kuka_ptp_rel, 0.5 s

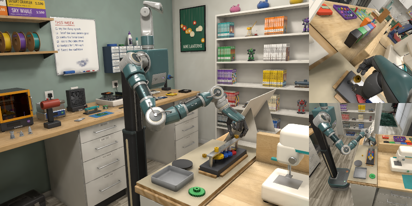R joints 38 17 -50 99 15 -83 44, 563 18 123, -1 1 -100, 99 12 -1, 32, tips 15 23 124, 24 70 125, 6 71 125, -10 41 66, -21 39 59. Torso joints 840. Base. Camera 990 -1192 550, -59 78 -20, 80 60 -5

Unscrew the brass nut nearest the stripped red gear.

PTP_REL {A1 -0.03, A2 -12.73, A3 1.26, A4 -10.44, A5 -19.26, A6 -20.37, A7 29.50}
GRIP(10.8)
SET_thumb({thumb_x -0.2, thumb_y 10.7, thumb_z 0.0})
SET_index({index_x -0.5, index_y -11.5, index_z 0.0})
SET_middle({middle_x 0.0, middle_y -11.6, middle_z 0.1})
